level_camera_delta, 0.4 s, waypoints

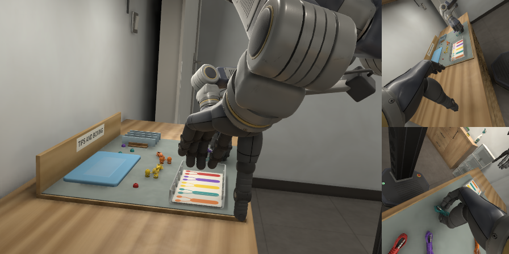R 101 286 1006, 0 100 0, 35 0 -94, 21, tips 15 29 124, 24 65 125, 7 65 125, -10 41 64, -21 39 57. L 55 168 456, -6 98 19, 30 20 -93, 96, tips 15 12 123, 21 -106 124, 4 -106 125, -13 -107 122, -28 -104 102. Base. Camera 313, 2 21 98, 100 -8 0

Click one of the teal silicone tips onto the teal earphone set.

R500496500500500500501t500499500i500499500m500500500r500499502l500500502 L500500500 B500500500
